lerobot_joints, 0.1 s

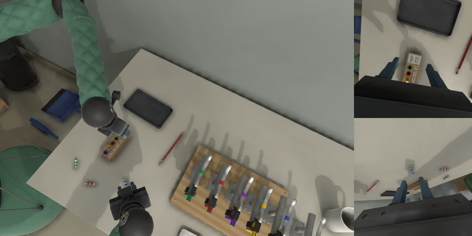R joints 45 78 -36 117 -61 79 -56, 619 -395 63, 0 64 -77, -100 0 0, 32. L joints 98 9 -89 104 87 -100 132, 653 -181 83, 21 16 -97, 62 -79 0, 72. Torso joints 454. Camera 641 -571 876, 26 40 -88, 92 -37 10
{"right_j1.pos": 44.7, "right_j2.pos": 78.1, "right_j3.pos": -36.1, "right_j4.pos": 116.7, "right_j5.pos": -61.1, "right_j6.pos": 78.7, "right_j7.pos": -56.1, "right_grip.pos": 29, "left_j1.pos": 98.1, "left_j2.pos": 9.2, "left_j3.pos": -88.8, "left_j4.pos": 103.7, "left_j5.pos": 86.5, "left_j6.pos": -100.3, "left_j7.pos": 131.7, "left_grip.pos": 65, "t1.pos": 453.5}

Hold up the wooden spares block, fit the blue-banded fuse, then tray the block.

{"right_j1.pos": 44.6, "right_j2.pos": 78.1, "right_j3.pos": -36.1, "right_j4.pos": 116.7, "right_j5.pos": -61.1, "right_j6.pos": 78.6, "right_j7.pos": -56.1, "right_grip.pos": 29, "left_j1.pos": 98.1, "left_j2.pos": 9.2, "left_j3.pos": -88.8, "left_j4.pos": 103.7, "left_j5.pos": 86.5, "left_j6.pos": -100.3, "left_j7.pos": 131.7, "left_grip.pos": 65, "t1.pos": 453.5}
